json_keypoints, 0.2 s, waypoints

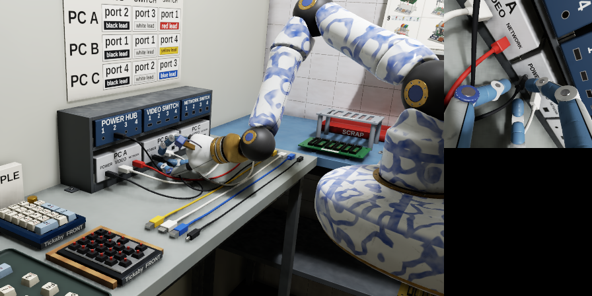R 605 70 36, 94 4 -34, 21 -86 47, 25, tips 0 -20 147, 17 10 147, -19 11 147. Base. Camera -35 862 383, 50 -82 -29, -84 -54 6
{"arm": {"points": [492.6, 64.4, 77.6, 600.3, 88.9, 25.6, 609.9, 50.3, 46.9], "thumb": [0.0, -19.8, 146.7], "index": [17.3, 10.0, 146.9], "middle": [-19.0, 10.6, 146.8]}, "base": [0.0, 0.0, 0.000]}

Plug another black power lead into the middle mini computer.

{"arm": {"points": [495.0, 64.8, 74.5, 603.4, 86.6, 24.0, 611.7, 53.4, 42.4], "thumb": [0.0, -15.8, 146.7], "index": [13.3, 7.6, 146.9], "middle": [-15.0, 8.6, 146.8]}}
